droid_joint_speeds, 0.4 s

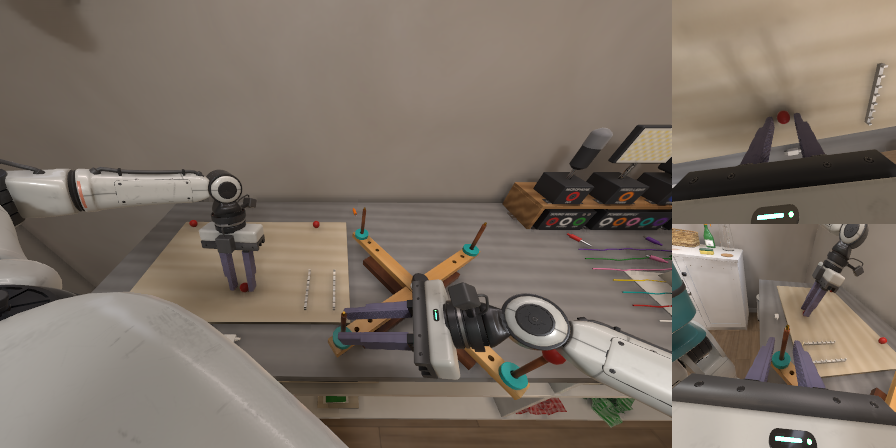R joints 79 26 -100 105 131 -33 114, 307 140 131, -33 82 -47, 93 38 0, 35. L joints 55 93 -72 111 97 -83 -132, 277 442 39, -22 -13 -97, 52 -85 0, 38. Torso joints 350. Base. Head 36 40. Camera 139 49 529, 62 44 -64, 58 -81 0

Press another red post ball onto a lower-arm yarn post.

[-0.02, -0.09, -0.03, -0.03, -0.04, 0.06, 0.04, 0.73, -0.03, -0.02, -0.03, -0.02, -0.03, 0.05, 0.00, 0.70, 0.000, 0.000, 0.000, 0.000, 0.00, 0.00]
